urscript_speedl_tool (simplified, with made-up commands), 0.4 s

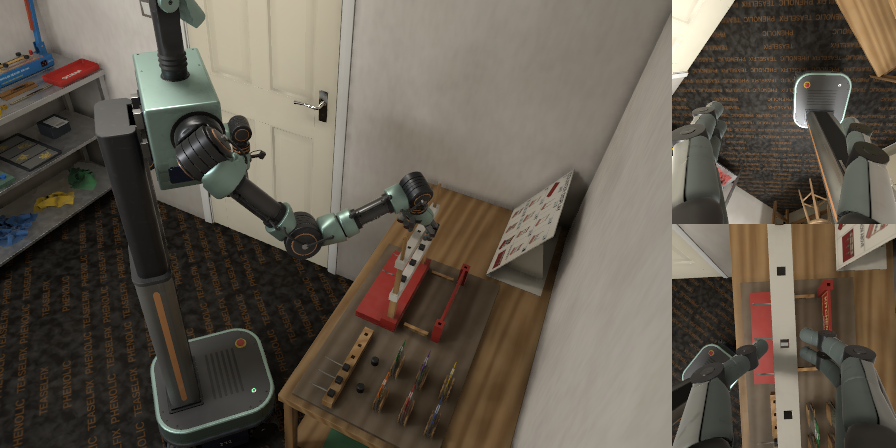R 295 1019 1137, 21 92 34, 88 -3 -47, 35, tips 0 -26 145, 12 25 147, -12 26 147. L -274 1144 1491, -2 100 4, 30 4 -95, 126, tips 0 75 145, 12 -74 147, -12 -74 147. Base. Camera 1329, 3 66 75, 100 -5 0

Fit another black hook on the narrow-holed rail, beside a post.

right: speedl(in_tool([0.008, -0.027, -0.093, -0.01, 0.10, -0.48]), a=5)
right: rq_move(184)
right: set_thumb([0.000, 0.000, 0.000])
right: set_index([0.000, 0.000, 0.000])
right: set_middle([0.000, 0.000, 0.000])
left: speedl(in_tool([0.000, -0.001, 0.000, 0.00, 0.00, 0.00]), a=5)
left: rq_move(0)
left: set_thumb([0.000, 0.000, 0.000])
left: set_index([0.000, 0.000, 0.000])
left: set_middle([0.000, 0.000, 0.000])
set_base([0.000, 0.000, 0.000])
